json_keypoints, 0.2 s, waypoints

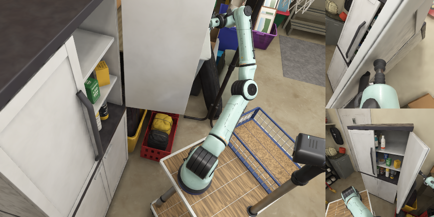R 11 -540 1513, 100 -3 0, -2 -67 74, 40. Camera 727 200 2093, -39 -50 -77, -86 50 10
{"arm": {"points": [-108.6, -536.3, 1513.1, 11.9, -519.5, 1490.7, 10.8, -559.7, 1535.3]}}

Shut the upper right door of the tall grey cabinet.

{"arm": {"points": [-99.2, -521.7, 1514.1, 21.3, -505.1, 1491.9, 20.1, -545.5, 1536.2]}}
